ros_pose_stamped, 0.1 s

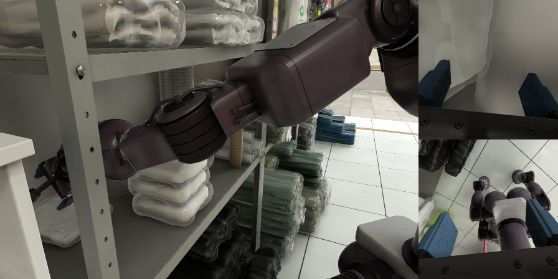R 454 68 314, 0 0 -100, 0 -100 0, 94. L 488 878 98, 54 49 -69, 51 46 73, 94. Camera -292 700 474, 89 -30 -33, -32 -95 -1
right_pose: {position: {x: 0.4536, y: 0.0683, z: 0.3141}, orientation: {x: -1.000, y: 0.000, z: 0.002, w: 0.000}}
right_gripper: {position: 0.0940}
left_pose: {position: {x: 0.4883, y: 0.8779, z: 0.0981}, orientation: {x: 0.371, y: 0.840, z: 0.361, w: 0.162}}
left_gripper: {position: 0.0940}

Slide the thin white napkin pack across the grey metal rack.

right_pose: {position: {x: 0.4538, y: 0.0684, z: 0.3142}, orientation: {x: -1.000, y: 0.000, z: 0.002, w: 0.001}}
left_pose: {position: {x: 0.4957, y: 0.8704, z: 0.0816}, orientation: {x: 0.326, y: 0.846, z: 0.394, w: 0.154}}
